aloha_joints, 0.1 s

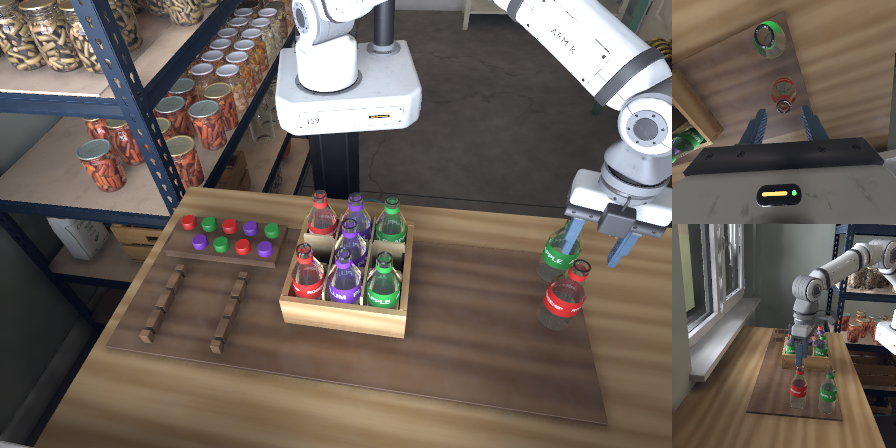R joints -31 56 55 0 70 58, 672 363 193, 0 0 -100, 46 89 0, 50. Torso joints 536. Camera 1067 11 702, -69 -1 -73, 4 100 -5
[-0.537, 0.971, 0.956, -0.003, 1.214, 1.020, 0.45, 0.536]

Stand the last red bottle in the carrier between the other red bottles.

[-0.537, 0.972, 0.967, -0.003, 1.202, 1.020, 0.45, 0.536]
